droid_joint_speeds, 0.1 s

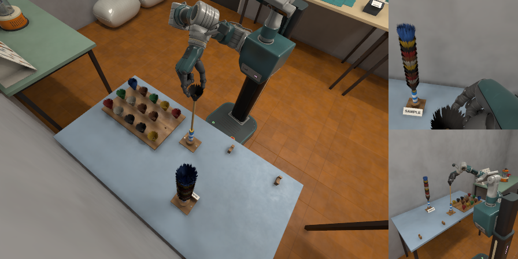R joints 116 28 -75 86 -95 82 -103, 578 39 415, 4 45 -89, 100 -9 0, 31, tips 15 15 124, 15 79 125, 6 43 69, -10 41 62, -22 40 56. Torso joints 505. Base. Camera 904 331 898, -38 -32 -87, -72 69 6

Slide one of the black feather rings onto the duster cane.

[-0.28, 0.17, -0.15, 0.45, -0.26, -0.26, 0.27, 0.83, 0.000, 0.000, 0.000, 0.000, 0.000, 0.000, 0.000, 0.000, 0.000, 0.000, 0.000, 0.000, 0.000, 0.000, 0.000, -0.004, 0.000, 0.000, 0.00]
